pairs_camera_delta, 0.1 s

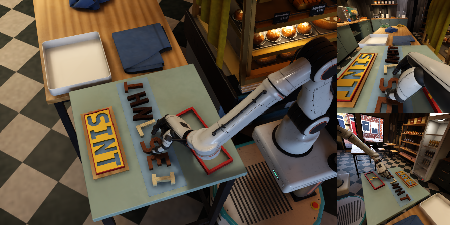R -53 108 1260, -59 48 65, -5 -82 57, 37, tips 21 26 177, 21 106 178, 9 62 105, -14 57 93, -31 56 84. Base. Camera 1995, 2 -57 -82

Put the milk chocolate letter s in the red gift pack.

position x=-4 y=+4 z=+1 rotation rx=+0.0 ry=-1.0 rz=-0.5 thumb thumb_x=+0 thumb_y=+0 thumb_z=+0 index index_x=+0 index_y=+0 index_z=+0 middle middle_x=+0 middle_y=+0 middle_z=+0 ring ring_x=+0 ring_y=+0 ring_z=+0 little little_x=+1 little_y=+0 little_z=+0
